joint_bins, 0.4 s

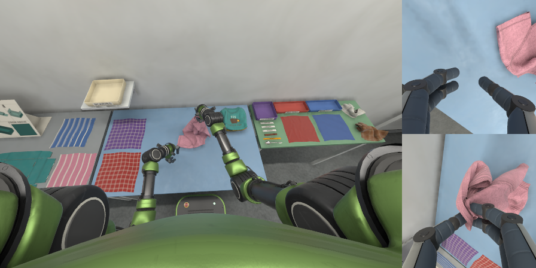R joints -17 10 87 18 -32 162, 651 -9 1001, 39 23 -89, -80 -40 -45, 0, tips 0 -7 142, 12 9 145, -12 8 145. L joints 1 -18 106 40 -54 129, 418 149 903, 9 -16 -98, 79 -59 17, 30, tips 0 24 145, 12 -23 147, -12 -23 146. Torso joints 786. Base. Camera 99 -4 1774, 48 -2 -88, -4 -100 0

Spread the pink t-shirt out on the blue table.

124 128 128 122 129 134 0 128 128 128 128 128 128 128 128 128 128 128 128 128 128 128 60 128 128 128 128 128 128 128 128 128 128 131 121 128
